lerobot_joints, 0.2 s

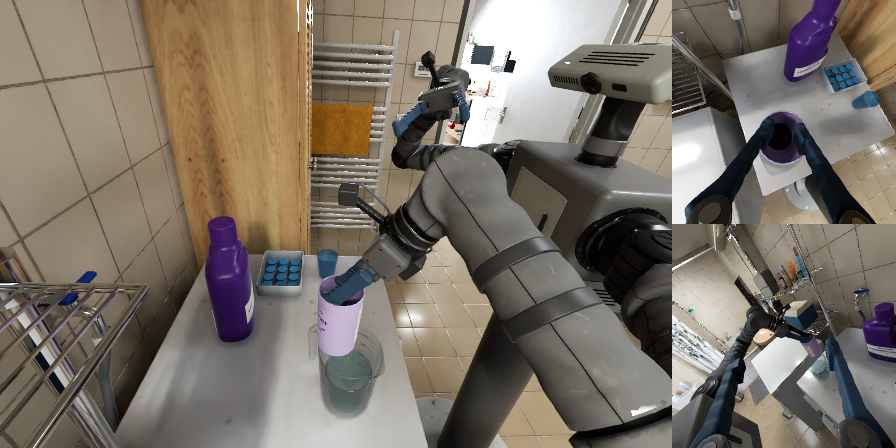R joints 68 44 -14 142 -108 81 27, 342 -54 499, 35 91 -20, 84 -40 -37, 124. L joints 85 64 -60 128 -130 105 7, 499 237 282, 50 -21 -84, -39 -92 0, 31. Camera 499 613 627, 3 -86 -50, -100 -6 5
{"right_j1.pos": 68.0, "right_j2.pos": 43.6, "right_j3.pos": -13.5, "right_j4.pos": 142.4, "right_j5.pos": -108.3, "right_j6.pos": 81.0, "right_j7.pos": 26.9, "right_grip.pos": 100, "left_j1.pos": 84.8, "left_j2.pos": 64.0, "left_j3.pos": -59.9, "left_j4.pos": 128.3, "left_j5.pos": -130.2, "left_j6.pos": 104.8, "left_j7.pos": 6.9, "left_grip.pos": 25}

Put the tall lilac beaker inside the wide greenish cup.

{"right_j1.pos": 68.1, "right_j2.pos": 43.6, "right_j3.pos": -13.6, "right_j4.pos": 142.4, "right_j5.pos": -108.4, "right_j6.pos": 81.0, "right_j7.pos": 27.0, "right_grip.pos": 100, "left_j1.pos": 84.9, "left_j2.pos": 66.1, "left_j3.pos": -58.5, "left_j4.pos": 132.1, "left_j5.pos": -128.3, "left_j6.pos": 105.8, "left_j7.pos": 8.3, "left_grip.pos": 29}
